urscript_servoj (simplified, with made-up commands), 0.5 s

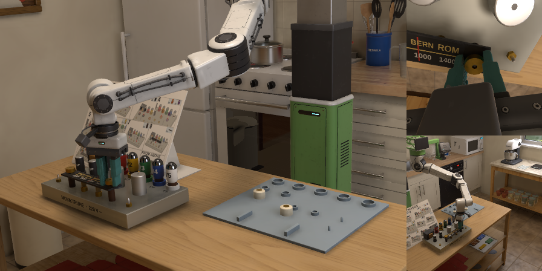R joints -34 72 97 69 -75 -78 120, 878 -51 101, 0 0 -100, -38 92 0, 25. Torso joints 519. Base. Camera 1753 1078 608, -71 -65 -27, -66 75 -5
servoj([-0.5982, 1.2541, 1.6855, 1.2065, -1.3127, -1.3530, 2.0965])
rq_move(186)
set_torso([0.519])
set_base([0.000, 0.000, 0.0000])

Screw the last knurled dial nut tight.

servoj([-0.5936, 1.2772, 1.7204, 1.2047, -1.3432, -1.3298, 2.7206])
rq_move(145)
set_base([0.000, 0.000, 0.0002])
